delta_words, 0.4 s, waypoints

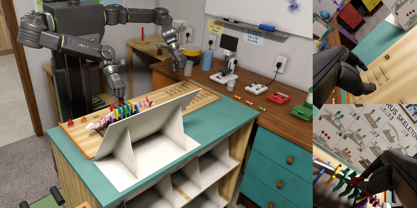R -137 565 985, 3 100 -3, 55 -5 -84, 0, tips 13 30 105, 14 44 106, 5 37 56, -8 35 50, -18 34 45. L 133 544 1268, 0 100 0, -64 0 77, 18, tips 12 -18 105, 13 -61 106, 5 -36 62, -8 -33 56, -18 -33 50. Base. Camera 721, 2 51 86, 100 -4 0

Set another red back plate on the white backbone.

R down 8 cw 1t501507498i501494499m500500500r500500500l500500500 L right 0 tipaway 0 open 1t500500500i500499500m500500500r500500500l500500500 B500500500
